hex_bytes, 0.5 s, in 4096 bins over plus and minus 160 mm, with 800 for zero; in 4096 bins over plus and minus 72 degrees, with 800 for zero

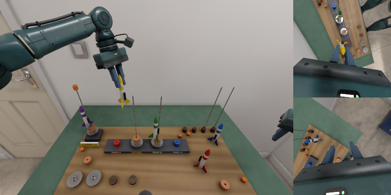R 465 344 234, 18 97 18, 71 0 -70, 47. L -102 217 407, 21 97 -13, -57 1 -82, 16. Base. Head 0 35. Camera 576, 0 57 82, 100 0 0

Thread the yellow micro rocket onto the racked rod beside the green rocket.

8008008008008008009228858505AD8CF7FF4BEDE8800800800800800
